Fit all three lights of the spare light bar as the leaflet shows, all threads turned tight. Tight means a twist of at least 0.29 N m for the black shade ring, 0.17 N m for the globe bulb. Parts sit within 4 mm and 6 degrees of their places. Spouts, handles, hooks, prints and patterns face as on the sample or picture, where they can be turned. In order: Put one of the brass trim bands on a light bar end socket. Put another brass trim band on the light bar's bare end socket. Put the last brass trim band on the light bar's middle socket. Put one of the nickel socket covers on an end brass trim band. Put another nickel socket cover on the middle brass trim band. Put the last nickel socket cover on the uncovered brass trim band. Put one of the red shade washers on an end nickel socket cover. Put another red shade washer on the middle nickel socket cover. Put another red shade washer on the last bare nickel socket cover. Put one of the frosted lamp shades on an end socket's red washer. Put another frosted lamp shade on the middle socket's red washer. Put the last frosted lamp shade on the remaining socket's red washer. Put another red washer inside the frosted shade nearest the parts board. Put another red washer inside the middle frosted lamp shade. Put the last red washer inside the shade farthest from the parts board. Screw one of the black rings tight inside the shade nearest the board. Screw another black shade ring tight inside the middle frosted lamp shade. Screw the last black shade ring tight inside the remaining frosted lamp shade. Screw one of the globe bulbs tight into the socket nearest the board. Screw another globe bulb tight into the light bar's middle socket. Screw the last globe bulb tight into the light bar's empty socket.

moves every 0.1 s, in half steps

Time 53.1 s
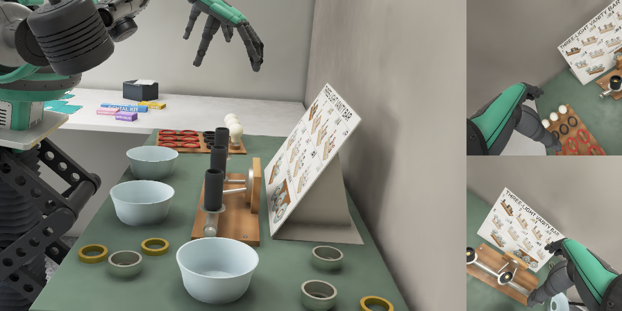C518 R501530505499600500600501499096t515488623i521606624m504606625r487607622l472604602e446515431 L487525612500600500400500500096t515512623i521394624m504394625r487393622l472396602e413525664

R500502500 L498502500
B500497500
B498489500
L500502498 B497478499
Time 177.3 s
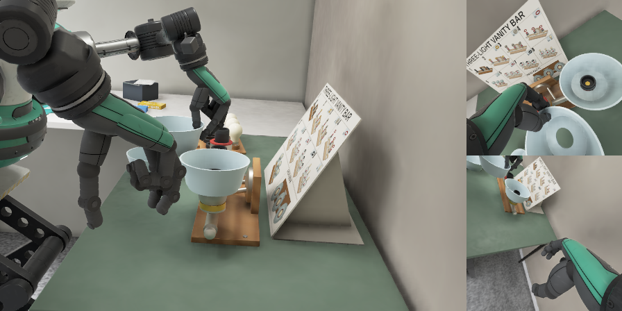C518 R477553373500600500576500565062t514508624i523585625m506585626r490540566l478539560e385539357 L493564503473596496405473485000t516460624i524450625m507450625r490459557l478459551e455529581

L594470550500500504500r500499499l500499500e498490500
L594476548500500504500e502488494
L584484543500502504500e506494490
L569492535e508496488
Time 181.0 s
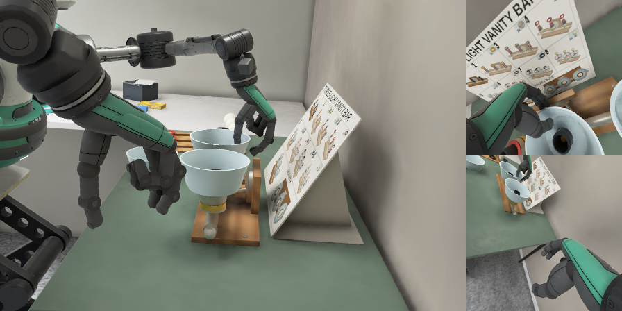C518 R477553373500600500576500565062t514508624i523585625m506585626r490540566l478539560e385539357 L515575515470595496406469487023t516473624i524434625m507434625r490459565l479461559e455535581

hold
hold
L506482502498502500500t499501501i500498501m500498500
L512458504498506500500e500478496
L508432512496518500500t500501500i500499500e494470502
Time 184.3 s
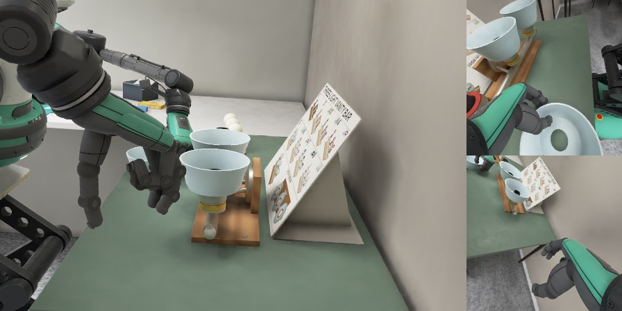C518 R477553373500600500576500565062t514508624i523585625m506585626r490540566l478539560e385539357 L466601547465594499446481582009t515466624i524441625m507443626r490459566l479461559e402541614

Lt500496500i500505500m500506500
Lt499496500i500505500m500506499
Lt499496500i500505500
Lt500499500i500503500m499502499
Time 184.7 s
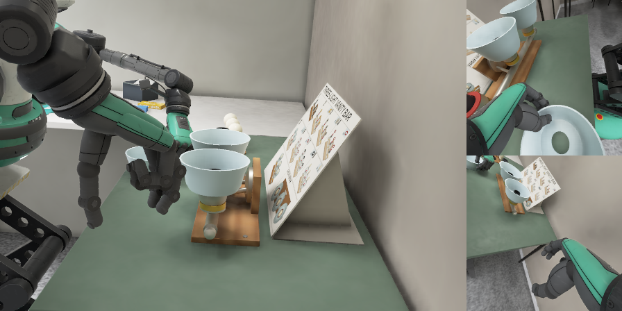C518 R477553373500600500576500565062t514508624i523585625m506585626r490540566l478539560e385539357 L466601547465594499446481582001t515463625i524447626m507447626r490459566l479461559e402541614

Lt502485494i498506497m499508496r500500499l500500499
Lt504470485i496512493m498515491r500500497l500500497
Lt506462477i495517490m498520487l501500497
Lt505464479r500500497
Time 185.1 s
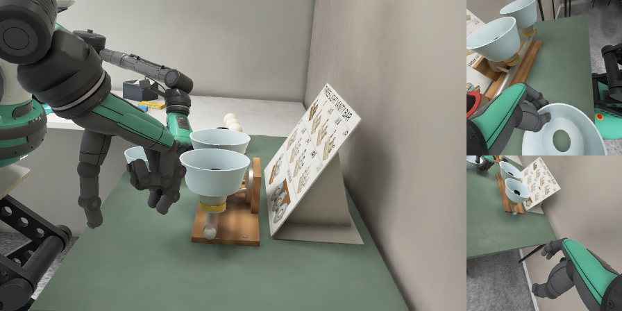C518 R477553373500600500576500565062t514508624i523585625m506585626r490540566l478539560e385539357 L466601547465594498446481582000t516459623i524448624m506448625r490459563l479461557e402541614

L500498500i496518491r500500497l501499498
L500478500500498500500i494517492m498520488l500500498
L500452500500494500500r499500497l500500498
L504420500502484502500i496518491l500500498
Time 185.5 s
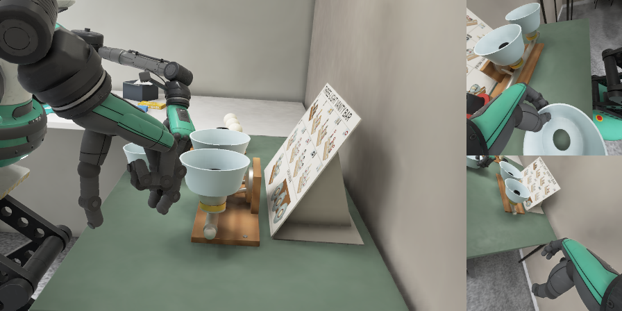C518 R477553373500600500576500565062t514508624i523585625m506585626r490540566l478539560e385539357 L466596548465594498444481581000t516460623i522448625m506449625r490460560l479461555e400540614

L510400500504476504500r500499497l500499498
L526392501506472504500
L544398502506470506500
L570414503504470506500r500499498l500499499
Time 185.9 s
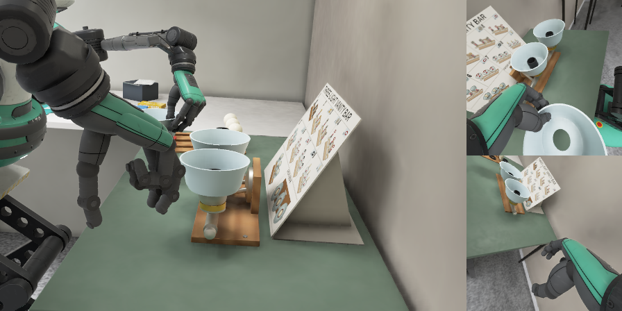C518 R477553373500600500576500565062t514508624i523585625m506585626r490540566l478539560e385539357 L472572548463593493428477566000t516460623i523448625m506449625r490459557l479460552e403539613

L590434504504470506500e587498485
L604454504506472506500e593492476
L610466504506472506500
L612476504506472506500
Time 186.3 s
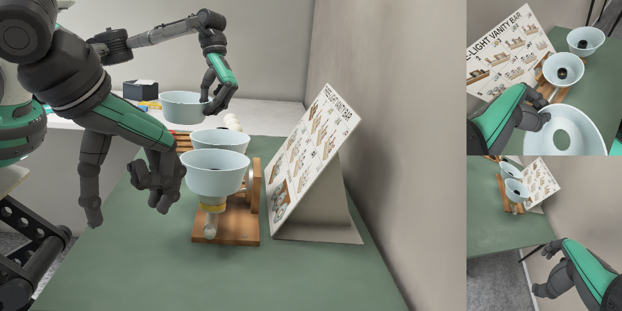C518 R477553373500600500576500565062t514508624i523585625m506585626r490540566l478539560e385539357 L491563548461592489419472551000t516460623i523448625m506449625r490458556l478459552e421538609

L612480504506472504500
L604484504506474504500
L588490505506476504500
L556506504506484502500
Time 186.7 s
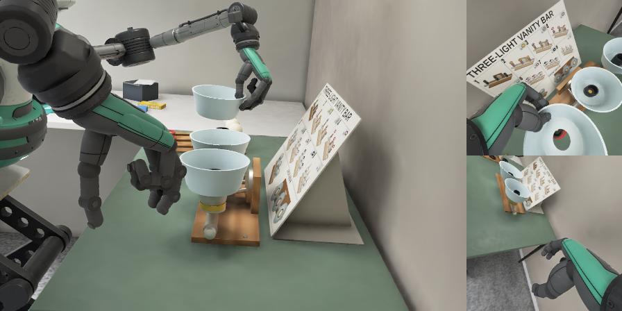C518 R477553373500600500576500565062t514508624i523585625m506585626r490540566l478539560e385539357 L514559549460590484411467532000t516460623i523448625m506449625r490458556l478459552e438536599

L526518501
L508520502502498500500
L502512500t503465480i496517491r499499500l500499499
L500508500
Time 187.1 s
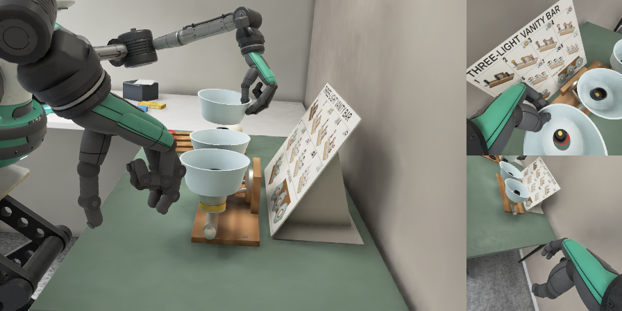C518 R477553373500600500576500565062t514508624i523585625m506585626r490540566l478539560e385539357 L516561549460591485411466530000t515460623i523448625m506449625r490457556l478458551e440537598

hold
hold
hold
L498506504494498494500
L498510508490498490500
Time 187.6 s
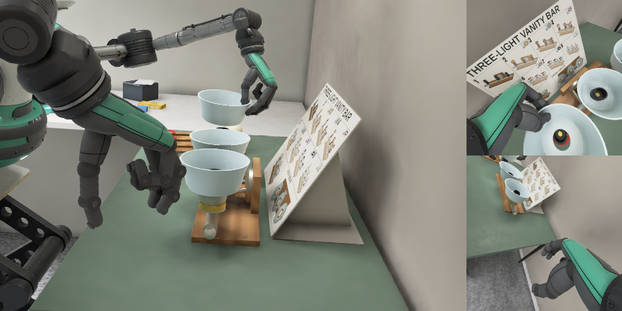C518 R477553373500600500576500565062t514508624i523585625m506585626r490540566l478539560e385539357 L516562549462591483410468531000t515460623i522448625m506449625r490457556l478458551e439537599

L498510510490498490500
L498506506492498492500
L498506504
L498504502498498498500
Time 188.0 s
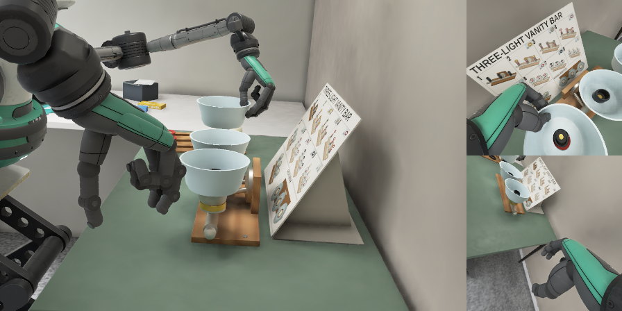C518 R477553373500600500576500565062t514508624i523585625m506585626r490540566l478539560e385539357 L516563550467592477408475531000t515460623i522448625m506449625r490457556l478458551e435539602

hold
hold
hold
L500510500
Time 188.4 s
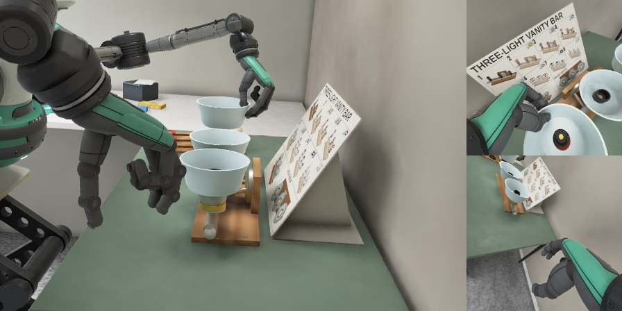C518 R477553373500600500576500565062t514508624i523585625m506585626r490540566l478539560e385539357 L516564550468592477408476531000t515460623i522448625m506449625r490457556l478458551e435539602

L502518500
L502522502
L500522502
L498526500e492498504
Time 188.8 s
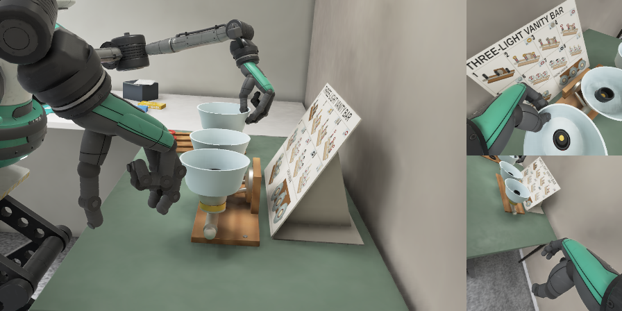C518 R477553373500600500576500565062t514508624i523585625m506585626r490540566l478539560e385539357 L516568551468592477408476531000t515460623i522448625m506449625r490457556l478458551e434540602

L498532500
L498532500
L498532500t502465480
L500518500
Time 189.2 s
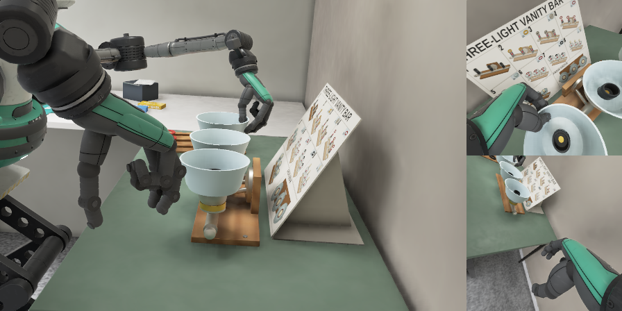C518 R477553373500600500576500565062t514508624i523585625m506585626r490540566l478539560e385539357 L516574551468592477408476531000t515460623i522448624m506449625r490457556l478458551e433541603

hold
hold
hold
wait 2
L500502500t501481492i499508496m499511494
